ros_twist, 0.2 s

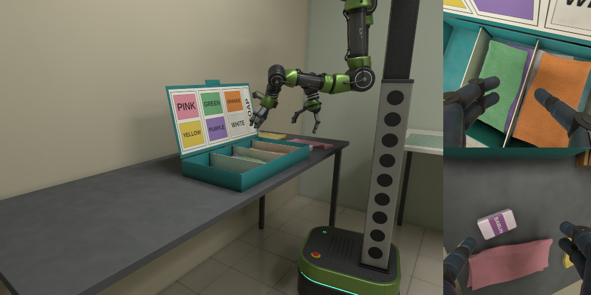R 285 -10 138, 34 -7 -94, 92 -17 34, 107, tips 0 -63 146, 12 62 146, -12 62 147. L 424 335 183, 39 24 -89, 5 -97 -24, 44, tips 0 31 146, 12 -30 147, -12 -30 147. Base. Camera -73 1602 399, 46 -86 -23, -88 -47 0

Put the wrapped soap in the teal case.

right_twist: {linear: {x: -0.006, y: -0.015, z: -0.063}, angular: {x: -0.01, y: 0.27, z: 0.22}}
right_gripper: {position: 0.108}
right_thumb: {thumb_x: 0.000, thumb_y: 0.000, thumb_z: 0.000}
right_index: {index_x: 0.000, index_y: 0.000, index_z: 0.000}
right_middle: {middle_x: 0.000, middle_y: 0.000, middle_z: 0.000}
left_twist: {linear: {x: 0.000, y: 0.000, z: 0.000}, angular: {x: 0.00, y: 0.00, z: 0.00}}
left_gripper: {position: 0.044}
left_thumb: {thumb_x: 0.000, thumb_y: 0.000, thumb_z: 0.000}
left_index: {index_x: 0.000, index_y: 0.000, index_z: 0.000}
left_middle: {middle_x: 0.000, middle_y: 0.000, middle_z: 0.000}
cmd_vel: {linear: {x: 0.000, y: 0.000}, angular: {z: 0.00}}
